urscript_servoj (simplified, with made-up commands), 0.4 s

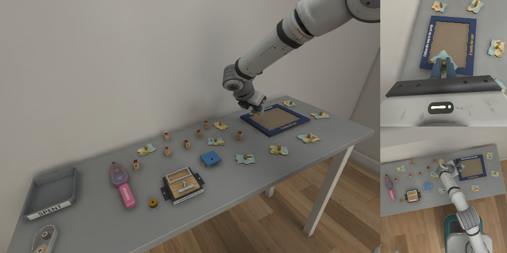R joints -23 46 84 -49 62 -60, 688 99 90, 24 -62 -74, -93 -36 0, 11. Torso joints 425. Camera 84 527 465, 83 -19 -53, -28 -96 -9
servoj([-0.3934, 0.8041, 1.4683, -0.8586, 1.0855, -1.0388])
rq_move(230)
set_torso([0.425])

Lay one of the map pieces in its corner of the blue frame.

servoj([-0.2153, 0.8923, 1.2924, -0.6782, 1.3520, -0.8882])
rq_move(255)
